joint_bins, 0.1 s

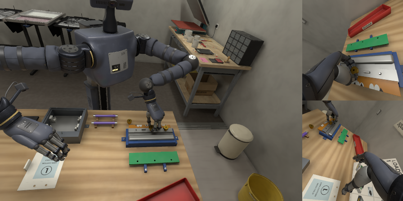R joints 80 116 -76 118 119 -62 -40, 329 -461 197, 0 0 -100, 80 60 0, 96, tips 15 -12 123, 21 106 124, 4 106 125, -13 107 122, -28 104 102. L joints 87 16 -104 120 43 -84 102, 433 -34 69, 0 -1 -100, -99 15 0, 19, tips 15 -30 124, 23 -65 125, 6 -63 124, -10 -42 56, -22 -42 51. Torso joints 709. Base. Camera 733 -496 670, -46 64 -61, 74 66 13

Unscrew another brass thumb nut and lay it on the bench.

128 128 129 128 128 127 129 255 128 128 128 128 128 128 128 128 128 128 128 128 128 128 128 125 116 132 115 142 104 161 13 128 128 128 128 128 128 128 128 128 128 128 128 128 128 128 127 128 128 128
